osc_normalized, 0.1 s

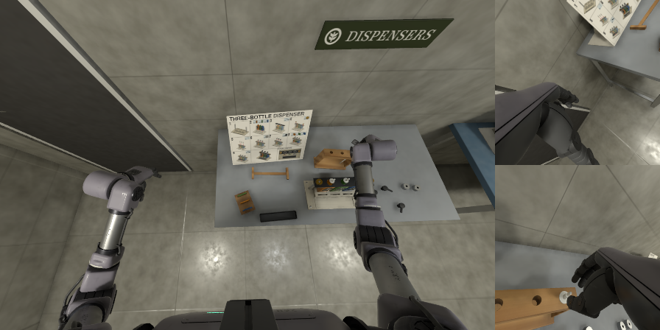R 562 -552 197, 5 -4 -100, 77 -64 6, 24, tips 15 28 124, 22 66 125, 5 66 125, -11 40 66, -27 38 59. L 394 404 240, -22 22 -95, -92 26 28, 96, tips 15 12 123, 26 -105 124, 5 -106 125, -16 -106 122, -40 -102 103. Base. Camera 216 -2 917, 36 -1 -93, -3 -100 0

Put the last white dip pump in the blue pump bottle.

[0.003, 0.000, -0.028, 0.000, 0.000, 0.000, 0.51, 0.000, 0.000, 0.000, 0.000, 0.000, 0.000, 0.000, 0.000, 0.000, 0.000, 0.000, 0.000, 0.000, 0.000, 0.000, 0.000, 0.000, 0.000, 0.000, 0.000, 0.000, -1.00, 0.000, 0.000, 0.000, 0.000, 0.000, 0.000, 0.000, 0.000, 0.000, 0.000, 0.000, 0.000, 0.000, 0.000, 0.000, 0.000, 0.000, 0.000]
